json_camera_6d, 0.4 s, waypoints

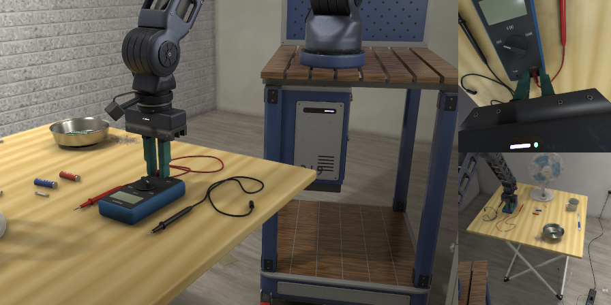R -136 33 919, 0 94 34, -84 -18 50, 20. Camera 387, -1 -94 -34
{"arm": {"position": [-0.136, 0.033, 0.919], "rotation": [-0.536, 0.290, -0.793, -0.844, -0.181, 0.504], "gripper": 0.020}}

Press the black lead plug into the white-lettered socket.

{"arm": {"position": [-0.134, 0.012, 0.911], "rotation": [-0.572, 0.282, -0.770, -0.820, -0.193, 0.538], "gripper": 0.020}}
